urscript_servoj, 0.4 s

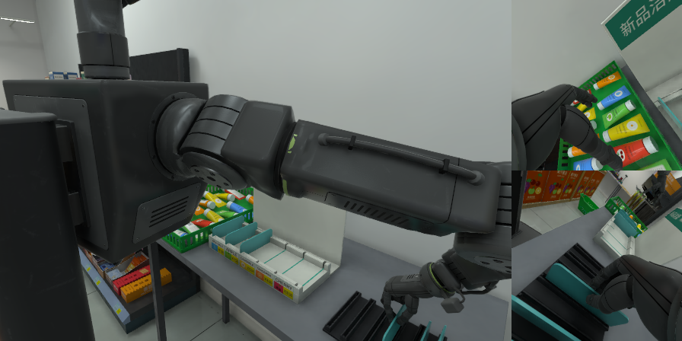R joints 46 81 -83 84 134 -53 -104, 370 -430 65, 0 0 -100, 21 98 0, 0, tips 13 32 104, 20 44 105, 5 44 105, -8 34 54, -18 33 49. L joints 75 57 -85 110 48 -67 61, 548 224 213, -2 2 -100, -100 0 2, 81, tips 13 11 103, 20 -89 104, 5 -89 105, -9 -33 56, -18 -32 50. Torso joints 828. Base. Camera -206 -424 535, 82 50 -28, 53 -85 1
servoj([0.8071, 1.4214, -1.4505, 1.4623, 2.3429, -0.9229, -1.8165]) # right
rq_move(254) # right
set_thumb([0.013, 0.032, 0.104]) # right
set_index([0.020, 0.044, 0.105]) # right
set_middle([0.005, 0.044, 0.105]) # right
set_ring([-0.008, 0.034, 0.054]) # right
set_little([-0.018, 0.033, 0.049]) # right
servoj([1.3023, 0.9895, -1.4788, 1.9232, 0.8376, -1.1618, 1.0646]) # left
rq_move(0) # left
set_thumb([0.013, 0.011, 0.103]) # left
set_index([0.020, -0.089, 0.104]) # left
set_middle([0.005, -0.089, 0.105]) # left
set_ring([-0.009, -0.033, 0.056]) # left
set_little([-0.018, -0.032, 0.050]) # left
set_torso([0.828])
set_base([0.000, 0.000, 0.0000])

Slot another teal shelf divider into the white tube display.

servoj([0.8868, 1.4882, -1.3839, 1.6906, 2.2077, -0.9228, -1.5427]) # right
set_thumb([0.014, 0.039, 0.102]) # right
set_index([0.019, 0.040, 0.104]) # right
set_middle([0.005, 0.039, 0.103]) # right
set_ring([-0.008, 0.034, 0.051]) # right
set_little([-0.018, 0.033, 0.047]) # right
servoj([1.3022, 0.9886, -1.4788, 1.9209, 0.8382, -1.1609, 1.0635]) # left
set_thumb([0.013, 0.010, 0.103]) # left
set_middle([0.005, -0.090, 0.105]) # left
set_little([-0.018, -0.032, 0.051]) # left
